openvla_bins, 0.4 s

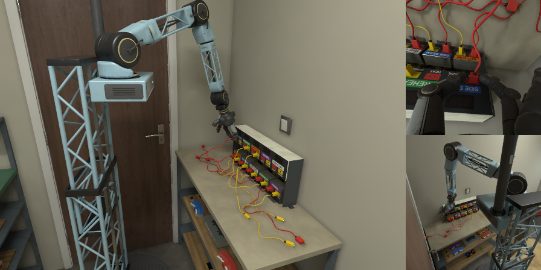R 187 7 1591, 32 82 47, -44 -31 84, 28, tips 0 -28 176, 30 125 156, 0 23 178, -30 126 156. Base. Camera 737, 2 -94 -34

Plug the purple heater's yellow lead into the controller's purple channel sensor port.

125 128 75 128 148 135 12 128 135 126 128 124 131 128 115 123 128 125 130 128 128 128
